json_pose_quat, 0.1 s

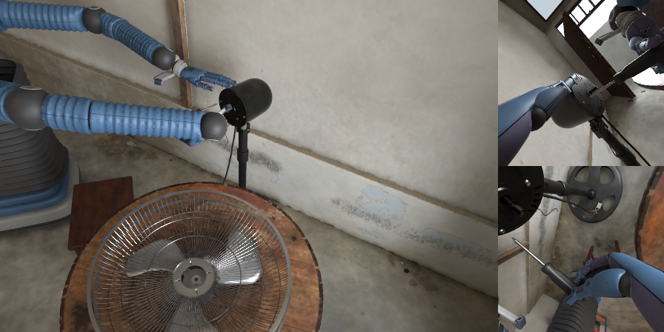R 851 -519 837, -39 92 -7, 1 -7 -100, 22, tips 16 24 145, 23 60 142, 6 61 142, -10 45 133. L 973 -393 803, 39 -43 -81, -66 49 -57, 36, tips 62 -120 84, 27 -165 107, 4 -177 112, -18 -163 112. Camera 765 -1476 1616, 23 65 -73, 96 -29 5
{"right": {"position": [0.851, -0.519, 0.837], "rotation": [0.666, -0.719, -0.138, 0.142], "gripper": 0.022, "thumb": [0.016, 0.024, 0.145], "index": [0.023, 0.060, 0.142], "middle": [0.006, 0.061, 0.142], "ring": [-0.010, 0.045, 0.133]}, "left": {"position": [0.973, -0.393, 0.803], "rotation": [0.087, -0.412, 0.858, -0.293], "gripper": 0.036, "thumb": [0.062, -0.120, 0.084], "index": [0.027, -0.165, 0.107], "middle": [0.004, -0.177, 0.112], "ring": [-0.018, -0.163, 0.112]}}

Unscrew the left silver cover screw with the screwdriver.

{"right": {"position": [0.852, -0.519, 0.837], "gripper": 0.007, "thumb": [0.019, 0.054, 0.143], "index": [0.021, 0.044, 0.135], "middle": [0.006, 0.051, 0.138]}, "left": {"position": [0.973, -0.395, 0.787], "rotation": [0.080, -0.414, 0.863, -0.277], "gripper": 0.021, "thumb": [0.062, -0.121, 0.084], "index": [0.027, -0.160, 0.112], "middle": [0.004, -0.167, 0.123], "ring": [-0.018, -0.162, 0.113]}}
